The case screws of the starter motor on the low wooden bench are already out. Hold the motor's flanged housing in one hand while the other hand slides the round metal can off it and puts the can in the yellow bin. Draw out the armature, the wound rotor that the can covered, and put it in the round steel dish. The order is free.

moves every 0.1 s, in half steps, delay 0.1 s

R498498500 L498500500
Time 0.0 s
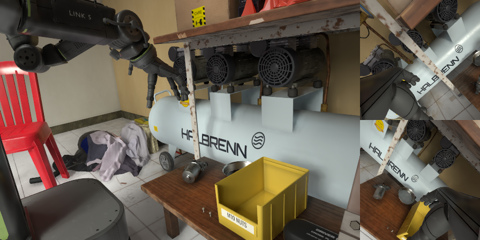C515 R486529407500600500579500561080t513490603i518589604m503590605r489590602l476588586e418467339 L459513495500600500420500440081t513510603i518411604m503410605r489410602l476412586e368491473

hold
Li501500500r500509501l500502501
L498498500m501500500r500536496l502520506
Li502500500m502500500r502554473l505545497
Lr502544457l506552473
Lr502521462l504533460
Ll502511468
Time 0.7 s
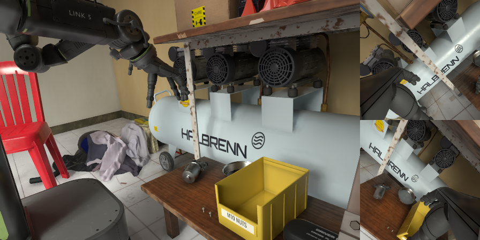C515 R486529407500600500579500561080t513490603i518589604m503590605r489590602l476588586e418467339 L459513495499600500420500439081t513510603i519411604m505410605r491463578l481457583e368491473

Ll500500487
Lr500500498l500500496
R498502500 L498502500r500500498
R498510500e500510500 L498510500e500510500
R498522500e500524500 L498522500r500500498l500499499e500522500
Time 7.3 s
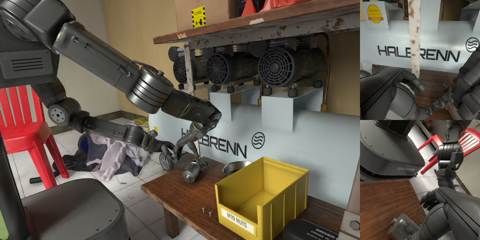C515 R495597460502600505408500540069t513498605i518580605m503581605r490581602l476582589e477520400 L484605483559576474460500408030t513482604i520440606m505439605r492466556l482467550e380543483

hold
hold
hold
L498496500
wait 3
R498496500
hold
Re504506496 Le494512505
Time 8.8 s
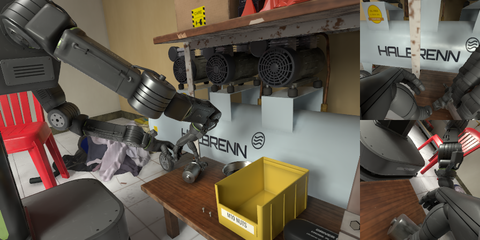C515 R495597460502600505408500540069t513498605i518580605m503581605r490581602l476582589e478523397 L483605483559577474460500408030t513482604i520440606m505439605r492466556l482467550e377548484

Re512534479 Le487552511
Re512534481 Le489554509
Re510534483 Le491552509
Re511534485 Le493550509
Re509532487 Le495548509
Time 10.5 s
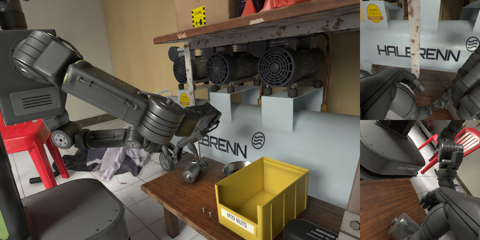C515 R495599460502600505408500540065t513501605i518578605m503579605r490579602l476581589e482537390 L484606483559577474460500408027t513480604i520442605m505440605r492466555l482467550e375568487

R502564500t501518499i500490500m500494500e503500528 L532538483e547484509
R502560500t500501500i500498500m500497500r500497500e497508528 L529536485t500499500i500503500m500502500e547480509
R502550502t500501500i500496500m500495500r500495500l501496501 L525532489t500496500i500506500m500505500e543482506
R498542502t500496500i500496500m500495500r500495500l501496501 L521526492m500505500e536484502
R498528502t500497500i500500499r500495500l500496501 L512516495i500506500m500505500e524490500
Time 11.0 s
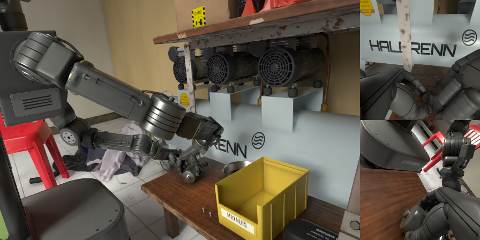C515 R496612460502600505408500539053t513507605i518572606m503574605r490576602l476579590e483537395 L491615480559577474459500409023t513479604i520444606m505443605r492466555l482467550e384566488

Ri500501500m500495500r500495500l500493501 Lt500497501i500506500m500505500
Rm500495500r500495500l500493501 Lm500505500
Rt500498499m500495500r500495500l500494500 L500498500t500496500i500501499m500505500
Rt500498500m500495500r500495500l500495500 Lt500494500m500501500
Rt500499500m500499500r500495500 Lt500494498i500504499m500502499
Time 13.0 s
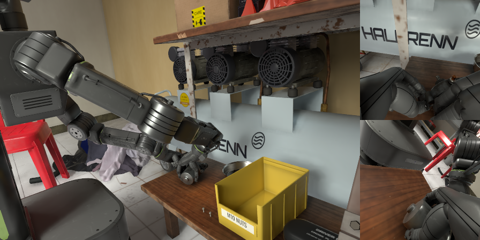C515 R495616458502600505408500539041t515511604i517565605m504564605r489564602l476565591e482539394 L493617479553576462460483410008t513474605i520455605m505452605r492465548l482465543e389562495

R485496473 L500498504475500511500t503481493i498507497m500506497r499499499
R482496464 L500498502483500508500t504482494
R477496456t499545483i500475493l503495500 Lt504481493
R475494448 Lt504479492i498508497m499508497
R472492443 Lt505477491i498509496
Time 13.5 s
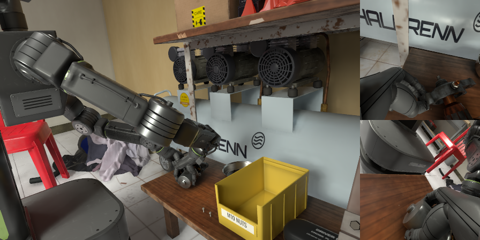C515 R492616452502600505408500539041t515511604i517565605m504564605r490564602l477565591e481538386 L493617479547572449462465414008t512473605i519455605m505452604r491464547l482465543e392559500

R477482436500504500500
R489468431500510500500 Li499510496
R509446431500518500500
R531426434498528502500t498545483i499476493l501496500
R552414438498540502500 Lt504479492i498509496m500508497
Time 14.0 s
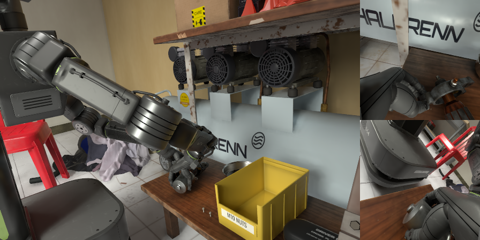C515 R488611438503600505410500544041t514511604i518565605m504564605r490564602l478566591e480533370 L493617479547572449462465415007t512473605i520455605m505452605r491464547l482465543e392559500

R562410441498552502500 L498500500502500498500
R565414443498562502500 L498500500506500497500t504480493m500507498
R561420448498570502500 L498498500508500495500t504481493i498508497m500506498
R559430450498574502500 L498498498508500495500i498507497
R557436452500576502500 L498498498508500495500t504482494m499505498
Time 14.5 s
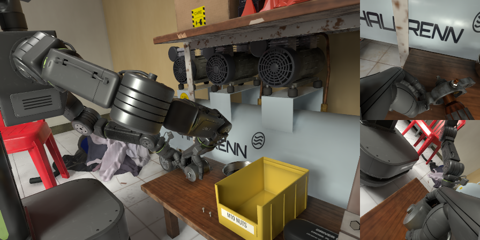C515 R501593425503600503434500575041t513511604i517565605m504564605r490564602l477566591e478519354 L493617480548573451461467414007t512473605i520455605m505452605r491464547l482465543e392559500

R558444454500576500500 L498498498508500495500t504484495m499505498
R558450454500576500500 L498498500508500497500i499506498
R559460452500576502500 L498498500506500497500
R561468449500576502500
R563476447500576502500 L500498500
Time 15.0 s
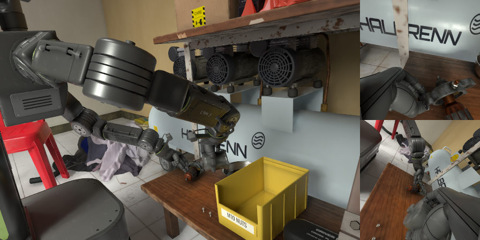C515 R514582415502600501485500599041t513511604i517565605m504564605r490564602l477566591e473506344 L493617479550574456461474412008t512474605i520455605m505452605r491464547l482465543e391560499

R565484445500576502500
R565490447500574502500
R563496449500570500500
R554500456500560500500
R541500466500546500500
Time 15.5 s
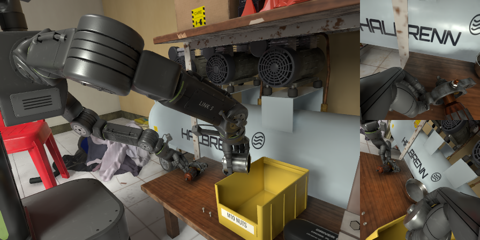C515 R528579403500600500540500591041t513511604i517565605m504564605r490564602l477566591e470499340 L493617479550574456460474412008t512474605i520455605m505452605r491464547l482465543e391560499

R526500477500530500500
R513498489498516498500
R504498496
hold
R498496500500500500500
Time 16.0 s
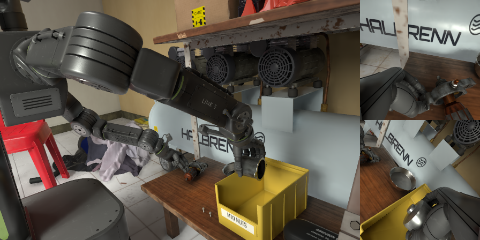C515 R534579398500600500560500580041t513511604i517565605m504564605r490564602l477566591e470499340 L493617479550574456460474412008t512474605i520455605m505452605r491464547l482465543e391560499

hold
hold
Lt505485495m500504499
R498500500
R498512500
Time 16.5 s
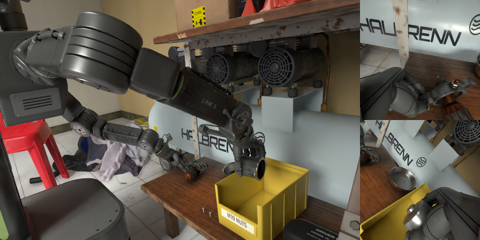C515 R534579398500600500560500580041t513511604i517565605m504564605r490564602l477566591e470499340 L493617479550574456460474412008t512474605i520455605m505451605r491464547l482465543e391560499

R498530500
R498556502
R500578502
R498598502e517560528
R498606500e515566533
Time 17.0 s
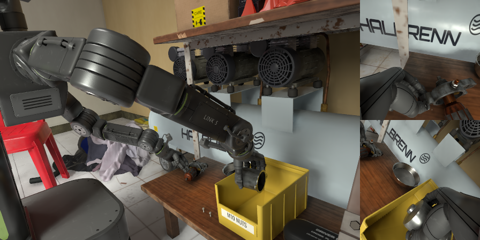C515 R534590399500600500560500580041t513511604i517565605m504564605r490564602l477566591e472504342 L493617479550574456460474412008t513474605i520455605m505451605r491464547l482465543e391560499

R498598500e516566535
R498586500
R500564500
R500546500
R498534500
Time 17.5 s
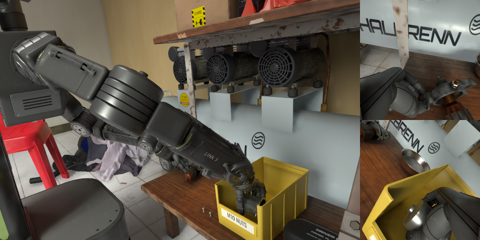C515 R534610399500600500560500580041t513511604i517565605m504564605r490564602l477566591e474517348 L493617479550574456460474412008t513474605i520455605m505451605r491464547l482465543e391560499

R498528500t499535490i500481496m500485496r501494499l500496500
R498518498t498513499i500494499m500495499r500498500l500499500
Rt500499500i500501500m500501500r500501500l500501500
R500500500t500499500i500501500l500501500
Rt500499500i500502500m500502500r500502500l500502500
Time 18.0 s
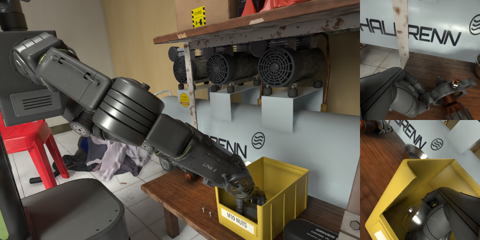C515 R534615399500600500560500580045t513508604i518566605m503565606r490565602l477567591e474522350 L493617479550574456460474412008t513474605i520455605m505451605r491464547l482465543e391560499

Ri500502500m500502500r500503500
Rt500497500i500506500m500506500r500506500l500506500
Rt500493500i500510500m500510500r500510500l501507500
Rt499494500i500507500r500508500
Rt499497500
Rt500501500r500501500l500501500
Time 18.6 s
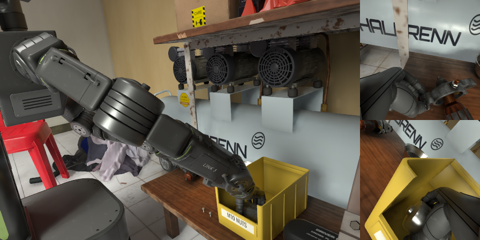C515 R534615399500600500560500580061t513501604i518575605m503574606r490575602l477576591e474522351 L493617479550574456460474412008t513474605i520455605m505451605r491464547l482465543e391560499

Rt500502500l499502500
Rt500502500
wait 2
R498480500
R498460500
R500428500
R500402500 Lt505484495i498507497
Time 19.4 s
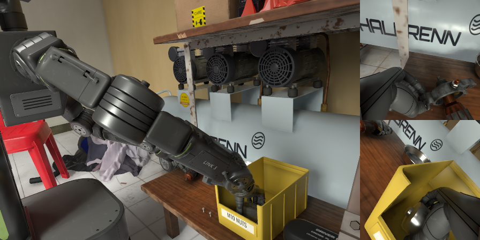C515 R534612399500600500560500580060t513502604i518576605m503576606r490576602l477576591e474520350 L493617479550574456460474412008t513474605i520455605m505451605r491464547l482465543e391560499

R498384500
R496374502500498500500
R485378512500488500500
R474388525500472500500 Lt506483494m499505498
R458420542500454498500
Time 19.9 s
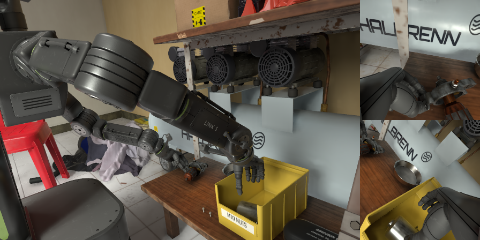C515 R533589399501600500559500581060t513502604i518576605m503576606r490576602l477576591e472504342 L493617479550574456460474412008t513474605i519455605m505451605r491464547l482465543e391560499

R445452556500438498500 Lt505482494i499508497
R438480567500428498500 Lt505481493
R435496569500424498500 Lt505480492i499509496m500506498
R435506575502424498500 Lt505481493
R438512577502424496500
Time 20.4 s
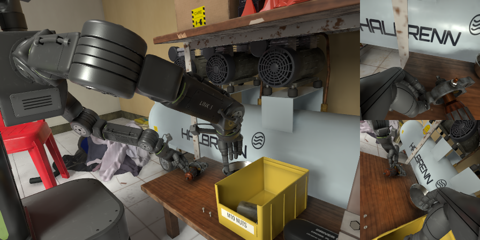C515 R523579410503600499519500598060t513502604i518576605m503576606r490576602l477576591e472502342 L493617479550574456460474412008t513473605i520455605m505452605r491464547l482465543e391560499

R440518581502424496500
R444522584502424496500e534558557
R447530590502424498500e537564571
R450536596502424498500e539568586
R452546601502424498500e536572601
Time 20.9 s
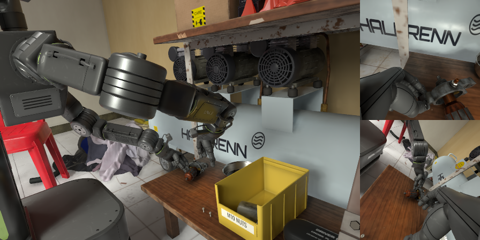C515 R510583428505600503463500593060t513502604i518576605m503576606r490576602l477576591e478513351 L493617479550574456460474412008t513473605i520455605m505451605r491464547l482465543e391560499

R456550605502426496500
R460552603502430496500
R464548596502436496500
R470540577502448498500 Lt504482494i498508497m500505498
R478528557502462498500
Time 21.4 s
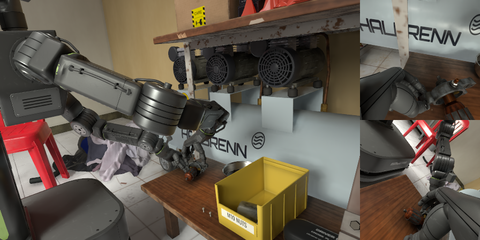C515 R501594450504600506420500560060t513502604i518576605m503576606r490576602l477576591e484528375 L493617479550574456460474412008t513473605i520455605m505452605r491464547l482465543e391560499

R487516531
hold
R498500504 Lt505483494i498507497
Lm499504498
Lt505484495
hold
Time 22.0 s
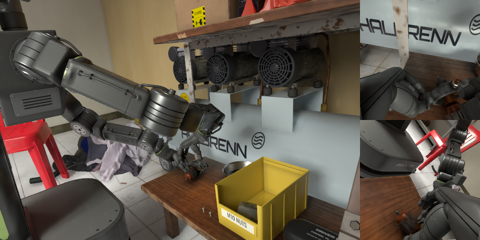C515 R499598457504600508411500546060t513502604i518576605m503576606r490576602l477576591e485532385 L493617479550574456460474412008t513473605i520455605m506451605r491464547l482465543e391560499

Ri500501500 Lt505483494m500505499
Rt500497501i501504501m500502500r500494499l499500500
Rt500492500i501509500m501506500r500479493l502485502
Rt500489499i502511499m501511500r501462475l505463491
Rt500490498i502509498m502511499r502465458l506458469
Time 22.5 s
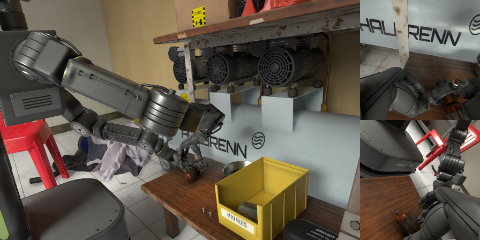C515 R499598457504600508411500546067t513499605i518580606m504578606r489568601l477572593e485532385 L493617479550574456460474412008t513473605i520455605m506451606r491464547l482465543e391560499

Ri501505499l502474457
Rr501495481l500495470
Rt500499500l500502488
Rr500500498
Rr500500498l500500498
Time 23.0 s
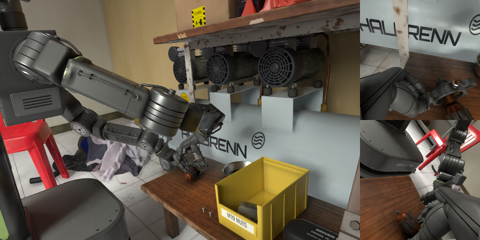C515 R499598457504600508411500546080t512489603i520589604m506589605r492533559l482532553e485532385 L493617479550574456460474412008t513473605i520455605m506451606r491464547l482465543e391560499

R498500500t500508501i500497501m500495500r500501497l500501497
R497510506t500512501i500491501m500490500
R493520513t500512501i500489501m500487501r500500498l500500499
R490528519t500505500i500488500m500488500
R490530521500502500500t500505500i500496500m500495500
R492532519t500505500i500496500m500497500
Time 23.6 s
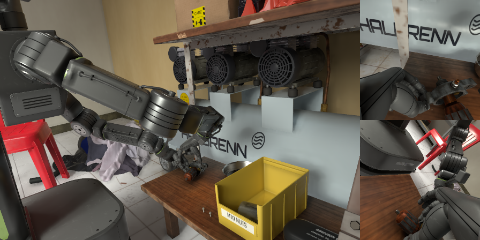C515 R498601459504600508411500546062t513501604i520577606m506576605r492534556l482533550e484533387 L493617479550574456460474412008t513473605i520455605m506451606r491464547l482465543e391560499

R493536515i500499500
R497540510t500511500i500495500m500494500r500500498l501500498
R499542508t500504500i500497500m500496500r500501500l501500500
R498540504t500504500i500496500m500495500r500500501
R500536504t500503500i500496500m500495500r500500501l500500501
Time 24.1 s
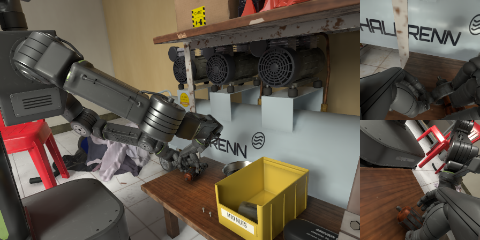C515 R497610462504600508412500547047t513511605i520572606m505570605r492534554l482533549e482537393 L493617479550574456460474412008t513473605i520455605m506451606r491464547l482465543e391560499

R500524502i500496500m500495500
Rt500504500i500496500m500495500
Rt500504500i500495500m500495500
Rt500504500i500495500m500495500
Rt500501500i500495500m500495500
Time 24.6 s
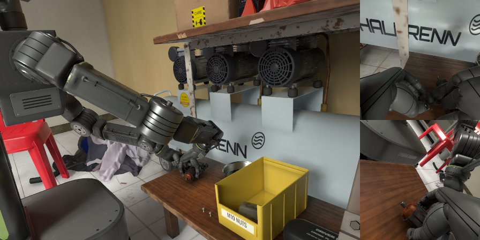C515 R497614463504600508412500547037t513514605i520566606m505563605r492534555l482533550e481539395 L493617479550574456460474412008t513473605i520455605m506451606r491464547l482465543e391560498

Rt500499500i500494500m500500499
Ri500494500
Rt500501500i500499500m500499500
Rt501511498i500496499m500494499r500500499l500500499
Rt502520496i499492498m499490498r500500497l500500498
